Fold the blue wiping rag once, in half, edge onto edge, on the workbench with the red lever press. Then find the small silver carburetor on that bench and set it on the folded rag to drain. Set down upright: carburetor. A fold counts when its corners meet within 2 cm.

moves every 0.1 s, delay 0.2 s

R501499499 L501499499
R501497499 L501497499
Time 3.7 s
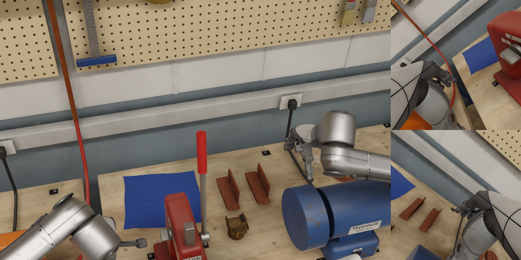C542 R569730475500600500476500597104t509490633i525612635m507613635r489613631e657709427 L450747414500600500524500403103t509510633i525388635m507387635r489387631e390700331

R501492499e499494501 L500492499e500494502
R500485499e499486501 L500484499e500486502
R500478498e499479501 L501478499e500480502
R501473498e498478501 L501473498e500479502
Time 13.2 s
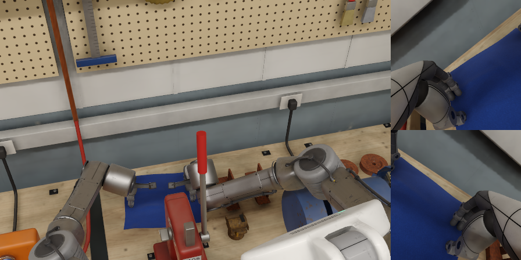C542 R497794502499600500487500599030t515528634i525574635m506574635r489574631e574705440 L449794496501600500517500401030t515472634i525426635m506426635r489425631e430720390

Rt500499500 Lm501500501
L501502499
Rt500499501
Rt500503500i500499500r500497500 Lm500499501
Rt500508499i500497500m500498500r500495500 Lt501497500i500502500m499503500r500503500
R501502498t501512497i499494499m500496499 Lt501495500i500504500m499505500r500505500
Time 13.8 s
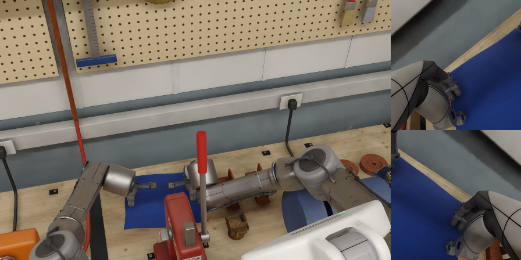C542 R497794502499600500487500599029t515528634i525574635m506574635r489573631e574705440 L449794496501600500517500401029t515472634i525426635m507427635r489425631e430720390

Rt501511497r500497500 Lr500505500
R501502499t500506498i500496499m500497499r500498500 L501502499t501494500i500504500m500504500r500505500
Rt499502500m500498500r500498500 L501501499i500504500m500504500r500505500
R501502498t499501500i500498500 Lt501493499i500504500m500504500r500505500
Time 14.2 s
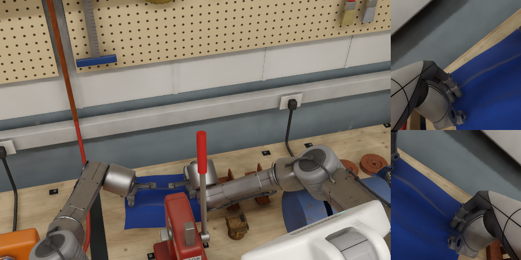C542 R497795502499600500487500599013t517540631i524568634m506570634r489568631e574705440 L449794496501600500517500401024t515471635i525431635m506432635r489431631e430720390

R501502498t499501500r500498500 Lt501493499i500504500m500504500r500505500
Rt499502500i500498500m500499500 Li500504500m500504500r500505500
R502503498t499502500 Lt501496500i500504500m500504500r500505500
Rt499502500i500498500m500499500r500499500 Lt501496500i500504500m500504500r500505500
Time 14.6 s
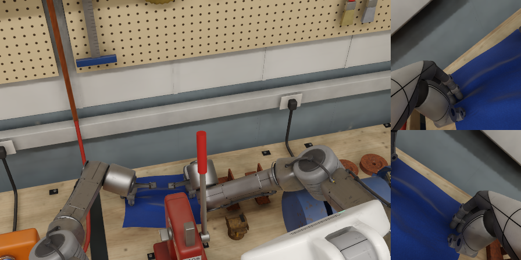C542 R497795502499600500487499599010t517541632i524566634m506568634r489566631e574705440 L450794496501600500517500401012t516465634i525436635m506437635r489438631e430720390

Rt499501500m500499501r500498500 Lt501496500i500504500m500504500r500505500
R501502497t499501500m500499501 L501502499t501495500i500504500m500504500r500505500
Rt499501499i500498500m500498500r500498500 Lt501495500i500505500m500504500r500505500
Rt499502500 Lt501494500i500505500m500504500r500505500
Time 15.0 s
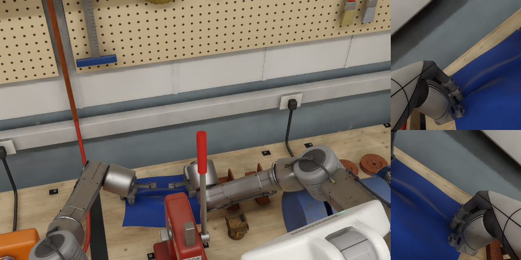C542 R497795502499600501487499599007t517542632i524565634m506566634r489564631e574705440 L450794496501600500517500401004t516462635i525441635m506442635r489444632e430720390

Rt499502500 L501501499t501493500i500505500m500504501
Rt499501500i500499500r500499500 Lt501492499i500505499m500505500
Rt499501499i500499500m500499500 Lt502491499
Rt499501499i500499500r500499500 Lt501491498m500502499
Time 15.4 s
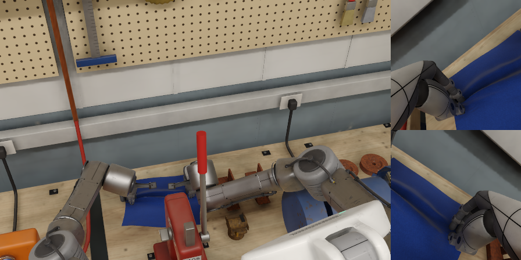C542 R497795502499600500487499599004t518544632i524563634m506565634r489563631e574706440 L450794496501600500517500401000t517460636i525445636m506446636r489449632e430720390

Rt499501500m500499501 Lt502486496i498505498m500503498
Rt499501500 L501501499t502482494i497508497m500505497
Rt499501500 Lt502482494
R502503498t499501500i500499500r500499500 Lt502483495
Rt499501500 Lt502483495
Rt499502500i500499500 Lt502483495
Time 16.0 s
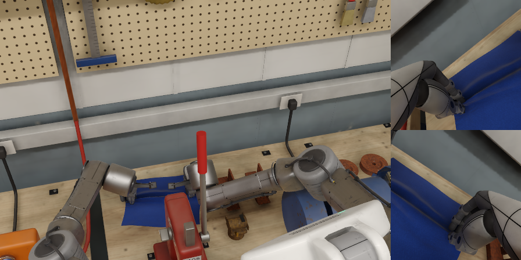C542 R497795502499600500487499599001t518545632i524562634m506563634r489561631e574705440 L450794496501600500517500401000t517459636i525445636m507446636r489449632e430720390

Rt499502499m500499500r500499500 Lt502483495
Rt499502499i500498500 Lt502483495
Rt499502499 Lt502483495
R501502498t499504499i500497499m500499500 Lt502483495
Rt499505499 Lt502483494
Rt499504499i499497499r500499500 Lt502483494
Rt499504499m500499500 Lt502483494
Rt499503499i500497500 Lt502483495
Rt499503499 Lt502482495
Rt499503499m500499500r500499500 Lt502482495
Rt499504499i499497499 Lt502483495
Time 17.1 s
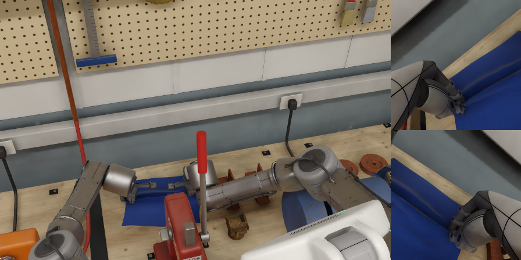C542 R497795502499600500487500599000t518548631i524559634m506560633r489560631e574705440 L450794496501600500517500401000t517459636i525445636m507446636r489449632e430720390

Rt499504499m500499500r500499500 Lt502483494
R502499498t499504499m500499500 L501498498t502483494
R503493497499499500500t499504498i500496499r500499500 L501493497499501500500t502483494
R503484497t499504498m500498500 L501485496t502483495
R503474495499499500500t499504498 L502475494499500500500t502483495
R503472494t499504499r500499500 L502472493t502483495
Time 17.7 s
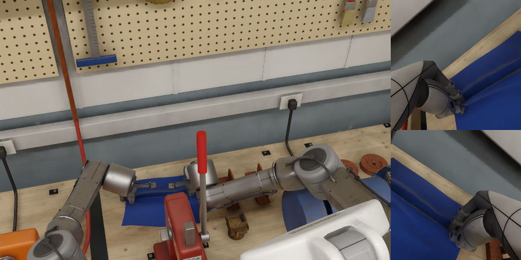C542 R497793501499600499486500599000t519549631i524560634m506559633r489558631e576703441 L449793496501600499516499401000t517459636i525445636m507446636r489449632e428718389

R503477495499500500500t498491503i500503501m500502501 L502477494499500501500t502483495
R502488497t499495503i500499501m500499501r500496500 L501488497t502483494
Rt499497502i500498501m500498501r500498500 Lt502483494
Rt500502501i500496500m500497501 Lt502483494
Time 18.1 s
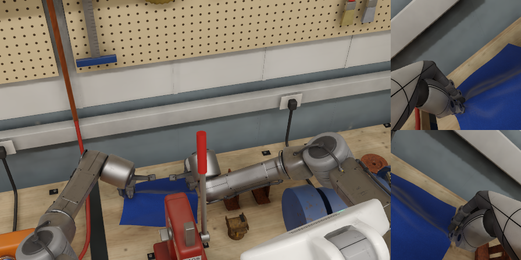C542 R498783500499600499486501599000t518545633i525560635m506559634r489557631e580697443 L450783494500600499516499401000t517459636i525445636m507446636r489449632e425714389

R501499499i500497500m500499500 L501499499t502483495
Rt500505498i500497499m500499499 Lt502482495
Rt501508497i499495498m500498499 Lt502482495
R500500499501499500500t500503498i499500499m500502500r500504500 Lt502483495
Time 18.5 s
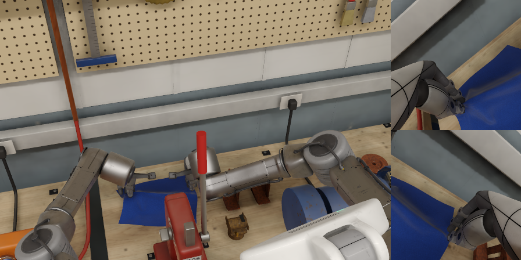C542 R497783500499600498486502599000t517544635i525557635m506556635r489555631e579697443 L449783494500600498516498401000t517459636i525445636m507446636r489449632e425714389

R498502500502499500500t498491500i501509500m500511501r500512501 Lt502483494
R496504501501499500500t497483501i502517501m500517501r500517501 Lt502483494
R495506502t497483501i500515501m500514501r500512499 Lt502483494
R495509501i499508500r500508499 Lt502483494
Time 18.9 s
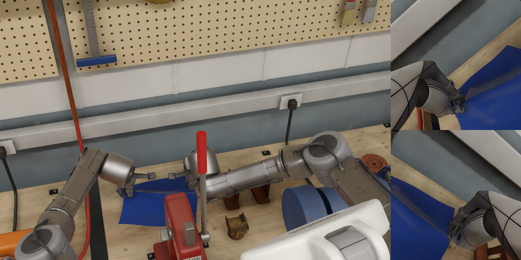C542 R497784500499600500485500599005t517541633i525562635m506563635r489563632e578698443 L449783494500600498516498401000t517459636i525445636m507446636r489449632e425714389

R496511501 Lt502483495
R497513500 Lt502483495
R499514499 Lt502482495
R501513499 Lt502483495
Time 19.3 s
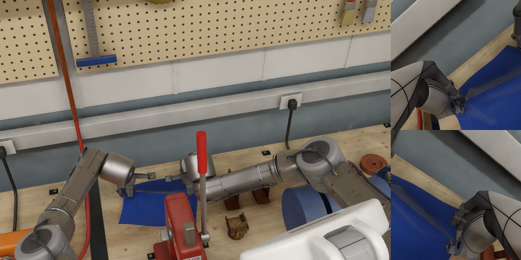C542 R494789501499600499484501599030t515528634i525573635m506574636r489574631e574703441 L449783494500600498516498401000t517459636i525445636m507446636r489449632e425714389

R502512499 Lt502483494
R502507498 Lt502483494
Lt502483494
Rm500501500 Lt502483495
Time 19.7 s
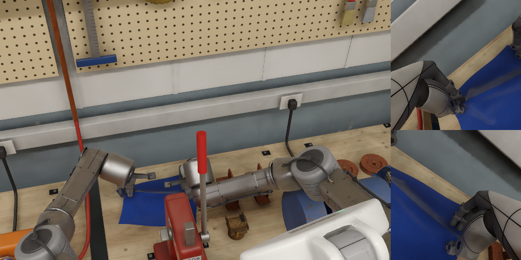C542 R494794501499600499484501599030t515528634i525573635m506573635r489574631e573707439 L449783494500600498516498401000t517459636i525445636m507446636r489449632e425714389

R502500499 Lt502483495
Lt502483495
R501500499 Lt502483494
R501501499 Lt502483494
Lt502483494
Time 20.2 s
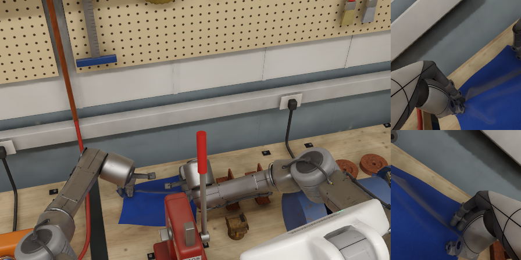C542 R494794501499600500484500599030t515527634i525573635m506574635r489574631e573707439 L449783494500600498516498401000t517459636i525445636m507446636r489449632e425714389

Rm501501500 Lt502483495
Ri500501500 Lt502483495
Lt502482495
Lt502483495
Ri500501501 Lt502483494
Lt502483494
Rm499501501 Lt502483494
Rt500502500i500499500m499499500r500499500 Lt502483495
Rt501505500i500495500m500496500r500495500 Lt502483495
R502502498m500495500 Lt502483495
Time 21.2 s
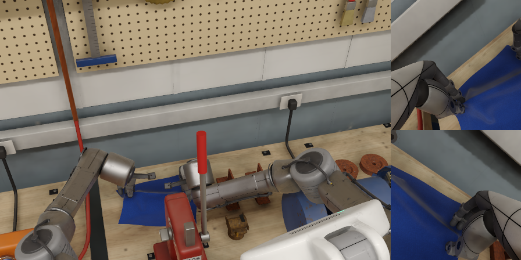C542 R494794501499600500484500599030t515527634i525573636m507574635r489574631e572707439 L449783494500600498516498401000t517459636i525445636m507446636r489449632e425714389

Rt501505500i500494500m500495500r500495500 Lt502483495
Rt501504500i500494500m500495500r500495500 Lt502483494
R501501498t501504500i500494500m500495500r500495500 Lt502483494
Rt501504500i500494500m500495500r500495500 Lt502483494
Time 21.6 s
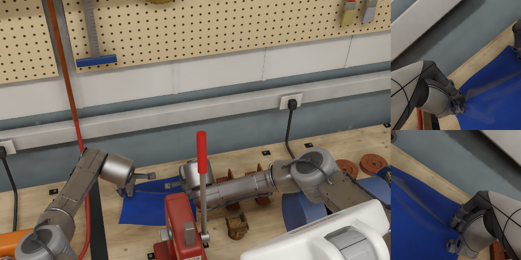C542 R494794501499600500484500599020t516532634i525568636m506569635r489569631e573707439 L449783494500600498516498401000t517459636i525445636m507446636r489449632e425714389

Rt501504500i500494500m500495500r500495500 Lt502483495
R502502498t501504500i500494500m500495500r500495500 Lt502483495
Rt501504500i500493499m500495500r500495500 Lt502482495
Rt501504500i500493499m500495500r500495500 Lt502483495
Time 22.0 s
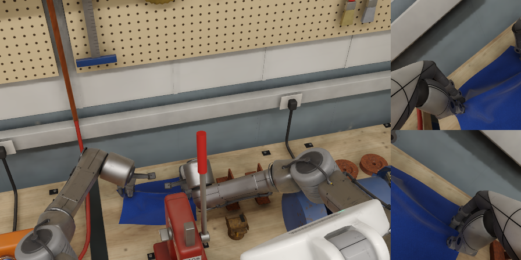C542 R494794502499600500484500599008t516537634i525560636m507562635r489562631e573707439 L449783494500600498516498401000t517459636i525445636m507446636r489449632e425714389

R501501498t501504500i500494499m500495500r500495500 Lt502483494
R501501498t501505500m500495500r500495500 Lt502483494
Rt501506500m500495500r500495500 Lt502483494
R501502498t501505499m500499499 Lt502483495
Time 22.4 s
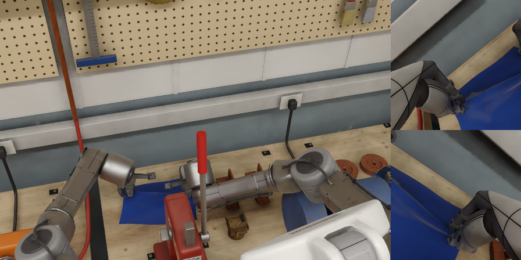C542 R494794501499600500484500599000t517540635i526555636m507556636r489556631e572707439 L449783494500600498516498401000t517459636i525445636m507446636r489449632e425714389

Rt501510497i498493497m500497498 Lt502483495
Rt502515495i497490497m500495498 Lt502483495
Rt502515495 Lt502483494
Rt502515495 Lt502483494
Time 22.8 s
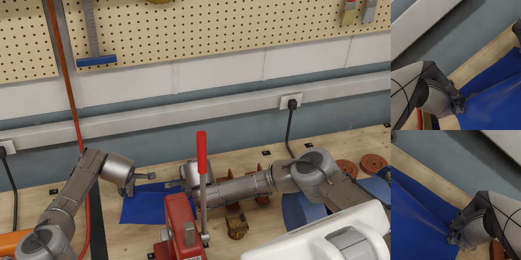C542 R494794501499600499484500599000t517541635i526554636m507555636r489551631e572707439 L450783494500600498516498401000t517459636i525445636m507446636r489449632e425714389

R501501498t502515495m499495498 Lt502483494
Rt502515495 Lt502483495
Rt502515495 Lt502483495
Rt502515495 Lt502482495
Rt502515495 Lt502483495
Rt502515495 Lt502483494
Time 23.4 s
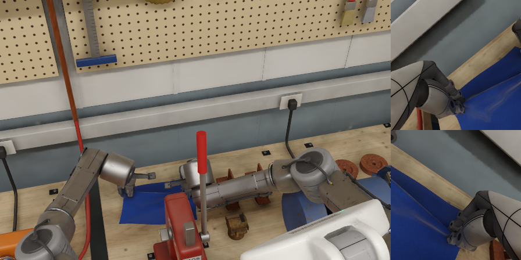C542 R494794501499600499484500599000t517540635i525553635m506554636r489551631e572707439 L449783494500600498516498401000t517459636i525445636m507446636r489449632e425714389

Rt502515495 Lt502483494
R503495497t502515495 L502496498t502483494
R504487496t502515495 L502493496500500501500t502483495
R505475495500499500500t502516495 L503489494t502483495
R506468492499499500500t502516495 L504486492500500501500t502483495
R508466487498499500500t502516495e515474508 L505483487499499501500t502483494
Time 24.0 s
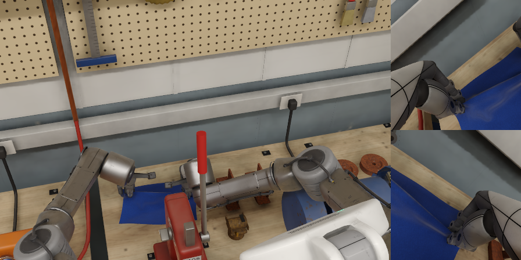C542 R494791501499600500484500599000t517540635i525553635m506554636r489551631e576703441 L450782493500600498516498401000t517459636i525445636m507446636r489449632e423713388

R509465483497499500500t502516495e515472508 L506480482497499500500t502483494
R510467478495499500500t502516495e516475507 L506477477494500499500t502483494
R510469474494498500500t502516495e518475505 L508475474493500499500t502483495
R509474476495498500500t502516495 L508478477494499499500t502483495
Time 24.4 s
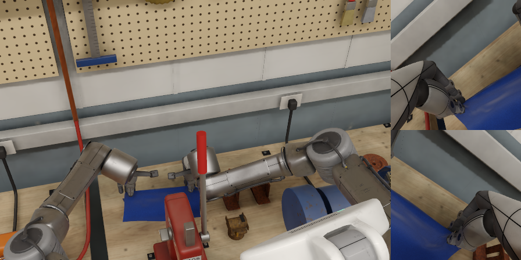C542 R497777495499600497483503598000t517540635i525553635m506554636r489551631e584691445 L451774487499600496517496402000t517459636i525445636m507446636r489449632e419708385

R507480482496499499500t502516495 L506483483495499499500t502482495
R504490490t502516495 L504491490t502483495
Rt502516495 Lt502483494
R501499499t502516495 Lt502483494
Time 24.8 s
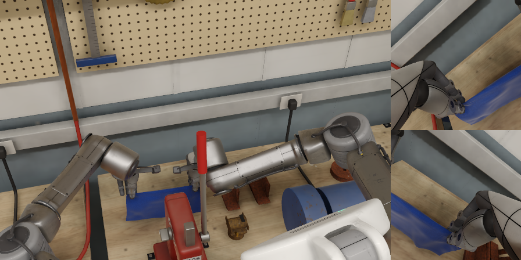C542 R500767486499600491481509598000t517540635i525553635m506554636r489551631e589684446 L454766479501599488518488402000t517459636i525445636m507446636r489449632e415704383

Rt502516495 Lt502483494
Rt502516495 Lt502483495
Rt502516495 Lt502483495
Rt502516495 Lt502483495
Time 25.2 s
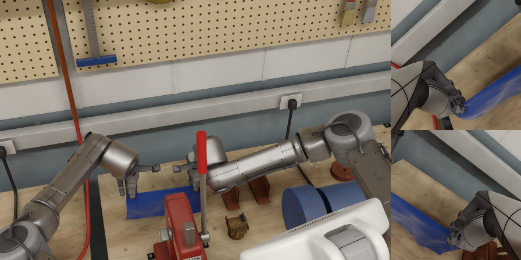C542 R500767486500600490481510598000t517540635i525553635m506554636r489551631e589684446 L454766479501599487518487402000t517459636i525445636m507446636r489449632e415704383

Rt502516495 Lt502483494
Rt502516495 Lt502483494
Rt502516495 Lt502483494
Rt502516495 Lt502483495
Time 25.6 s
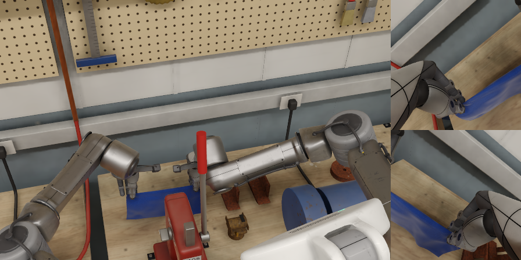C542 R500767486500600490481509598000t517540635i525553635m506554636r489551631e589684446 L454766478501599487518487402000t517459636i525445636m507446636r489449632e415704383

Rt502516495 Lt502483495
Rt502516495 Lt502483495
Rt502516495 Lt502483495
Rt502516495 Lt502483495
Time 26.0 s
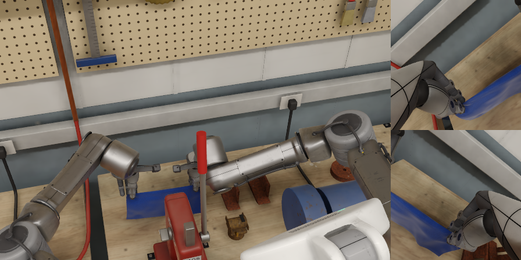C542 R500767486500600490481509598000t517540635i525553635m506554636r489551631e589684446 L454766478501599487518487402000t517459636i525445636m507446636r489449632e415704383

R501502501500500501500t502516495 L500502501t502483494
R501507504t502516495 L500508504t502483494
R500513509t502516495 L500514508501500501500t502483494
R500517513t502516495 L499518513502501501500t502483495
R499520519501500501500t502516495 L498521518503501501500t502483495
R498523524502500501500t502516495 L497524523504500501500t502483495
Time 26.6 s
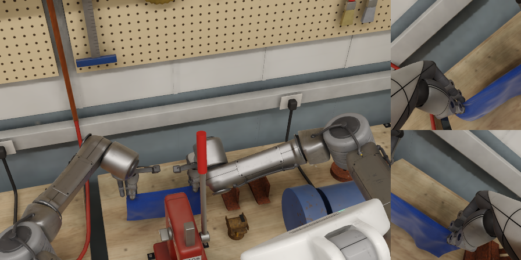C542 R500771489499599490480510598000t517540635i525553635m506554636r489551631e587688445 L454771481501599488518488402000t517459636i525445636m507446636r489449632e418707385

R498524525t502516495 L498524525504500502500t502483495
R498522524502500501500t502516495e477520494 L498522524504500502500t502483494
R498520523t502516495 L498519522504500501500t502483494
R498517522t502516495 L498518521504500501500t502483494
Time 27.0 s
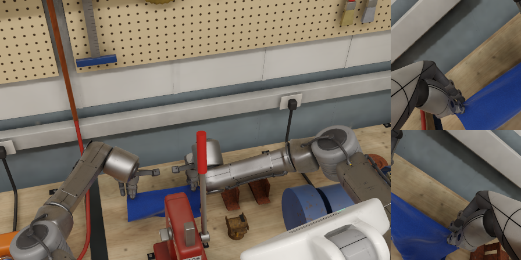C542 R498781499499600491480509598000t517540635i525553635m506554636r489551631e580697443 L452781492499600492517492402000t517459636i525445636m507446636r489449632e426712391

R498517521502501501500t502516495 L498517520504500502500t502483495
R499517520t502516495 L498516520t502483495
R499514517502500501500t502516495 L499513517503500501500t502483495
R500510512t502516495 L499510512503500501500t502483495
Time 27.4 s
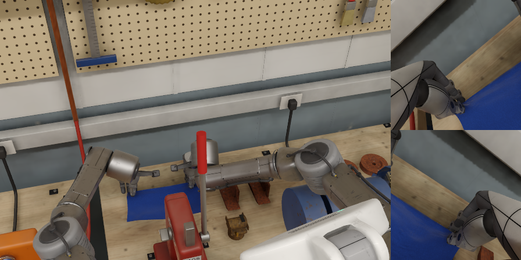C542 R496790509498600492481507598000t517540635i525553635m506554636r489551631e570705439 L450790501498600496518497402000t517459636i525445636m507446636r489449632e437716397

R501505506t501513496i499494498m500498498r500502500 L500505506t502486495i499507497m499503498r500497500
R501500501t500504498i500504500m500506499r499509500 Lt500496497i500497500m500495499r500492500
Rt499495499i499507499m500513500r500515500 Lt499507498i499490499m500487500r500488500
Rt499492499i500516500m500514500r500511500 Lt498510499i500485501m500487500r500486500
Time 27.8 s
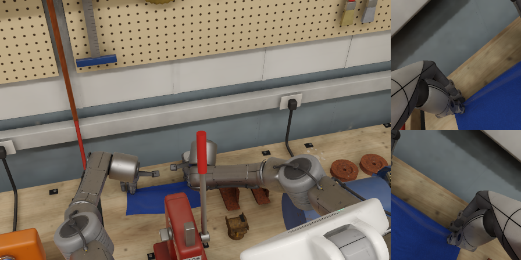C542 R495794515497600493481506598000t517540635i526553635m507554635r489553631e564710435 L449794507497600498518499402000t517458636i526445636m507445636r489447631e442717400

Rt499491499i500516499r500510500 Lt498511500i500488500m500490500r500488500
Rt499495500i500510500 Lt499505500i500495500r500493500
hold
hold
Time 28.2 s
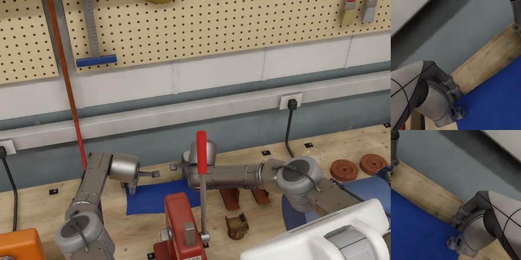C542 R495794515497600493481506598020t516532634i525569635m507569635r489568631e564710435 L449794507497600499518499402021t516468634i525431636m507431635r489431631e442717400

hold
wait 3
R503498495
R503497495 L502498497
hold
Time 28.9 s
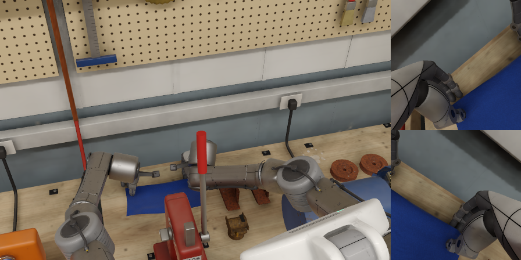C542 R495794515497600493481506598022t515531634i525570635m507569635r489570631e565710435 L449794507497600499518499402022t515468634i525431636m507430635r489430631e442717400

hold
hold
R503488497t500498500i500502500m500502500r500502500 L501488498t500502500i500498500m500498500r500498500
R503478496 L501478498
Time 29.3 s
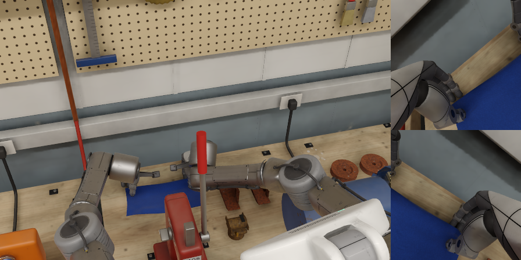C542 R495794514497600494481506598022t515531634i525570635m507569635r489570631e565709436 L449794506497600499518499402022t515468634i525431636m507430635r489430631e442717399

R504474495501497500500t499495500i500505500m500505500r500505500 L501475497
R504477493500494500500t499493500i500507500m500508500r500508500e512482508 L501478495
R504480490499489500500t498491500i500510500m500510500r500510500 L499479494
R504481487499484500500t498490500i500510500m500511500r500511500 L497480493
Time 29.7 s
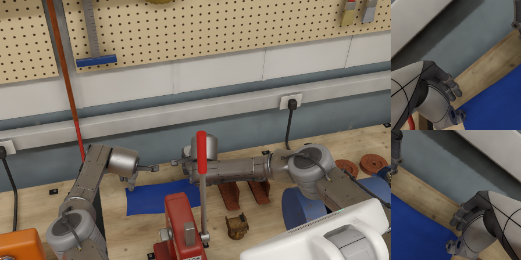C542 R496785513498600494476505597033t515526634i525575635m507575635r489576631e572702440 L449785506497600499518500402025t515470634i525429636m507428635r489428631e437713398

R505482483499482499500t498489500i500511500m500511500r500510500 L496480490501500500500e488497494
R506482480499482499500t498489499i500510500m500511500r500510500 L495480489
R507484479498482499500t498489499i500511500m500510500r500511500 L494482488
R507486479498482500500t498490500i500510500m500509500r500510500 L495484489
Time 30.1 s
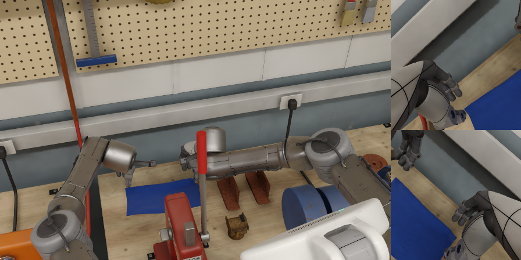C542 R498777507501600493454506588060t512513634i525589635m507589635r488589631e583694444 L447777503496600500518501402025t515470634i525429636m507428635r489428631e430710394

R508487480499482500500i500506500e516484503 L496486490500500501500
R509488480499482499500 L496487491
R511488480498483499500 L497487492
R513488479498482499500 L496488492
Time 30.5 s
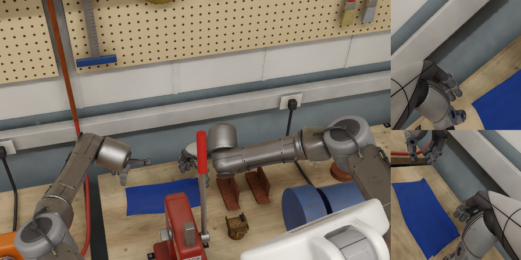C542 R501772498504600493432508573079t511503634i525598635m507598635r488599631e591686446 L444772499496600501518501402025t515470634i525429636m507428635r489428631e424707391

R515488478499482499500 L497488492500501500500
R516488477499482499500 L497489492
R518487476499482499500 L497490492
R521487475499482499500e517483499 L497490493
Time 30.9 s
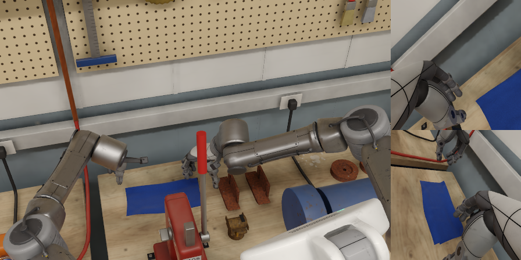C542 R506767490507600493415509552079t511503634i525598635m507598635r488599631e600679447 L443767496496600501517501401025t515470634i525429636m507428635r489428631e420705388

R523488474499482499500 L497490494
R523489473499482499500 L498490494501500500500
R522492473499482498500 L498492494
R520495475499482498500 L499493494
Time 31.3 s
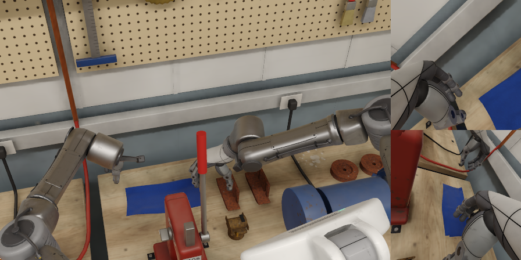C542 R517762478510599496404511525079t511503634i525598635m507598635r488599631e610672446 L441763493495600501517502401025t515470634i525429636m507428635r489428631e417703386

R517499478499482499500 L499494495
R516503479499482499500 L499495497
R515507480500482498500e506505499 L499496498
R514508481500483499500e505505499 L500497498
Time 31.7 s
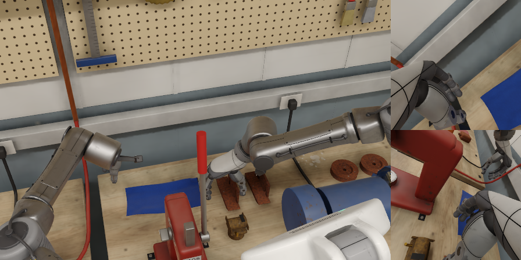C542 R523762470512599498401512502079t511503634i525598635m507598635r488599631e617671444 L440761492496600501517502401025t515470634i525429636m507428635r489428631e416702384

R512507484500486499500e503508500 L500498497
R508505488500490499500
R505502493499495499500 L501498498
hold
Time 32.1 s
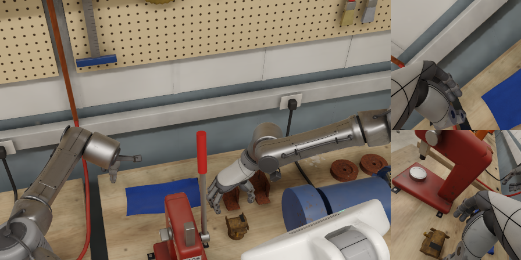C542 R528765464513599502403514481079t511503634i525598635m507598635r488599631e620673444 L440761491496600501517502401025t515470634i525429636m507428635r489428631e415702384

R500500499500500500500
R500500499
hold
hold
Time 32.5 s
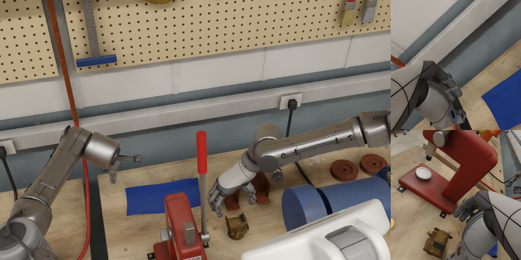C542 R528765464514599501403514480079t511503634i525598635m507598635r488599631e620673444 L440761491496600501517502401025t515470634i525429636m507428635r489428631e415702384

hold
R500499499 L500499499
R500500500 L500499500
R500500500
L501499499
hold
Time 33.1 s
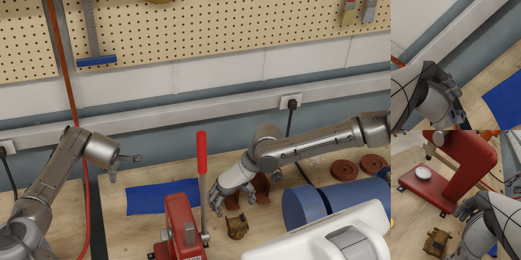C542 R528765464514599501403514480079t511503634i525598635m507598635r488599631e620673444 L440761492496600501517502401025t515470634i525429636m507428635r489428631e415702384

hold
R501507499
R502516499
R503526499
R504531499
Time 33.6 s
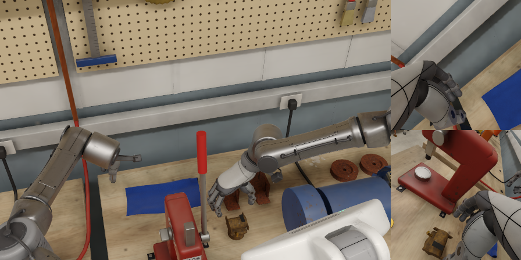C542 R528767464514599501403514480079t511503634i525598635m507598635r488599631e619676444 L440761492496600501517502401025t515470634i525429636m507428635r489428631e415702384

R505530499e492519502
R504524498e494514501
R503514499e495512501
R502508499
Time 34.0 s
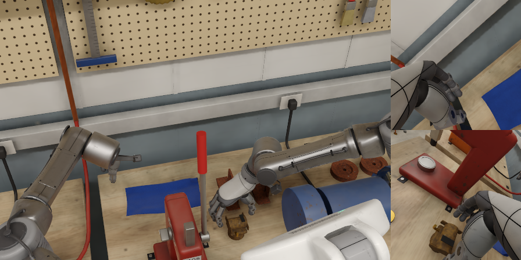C542 R530780464514599501403514480079t511503634i525598635m507598635r488599631e618683445 L440761492496600501517502401025t515470634i525429636m507428635r489428631e415702384

R502504498
hold
hold
hold
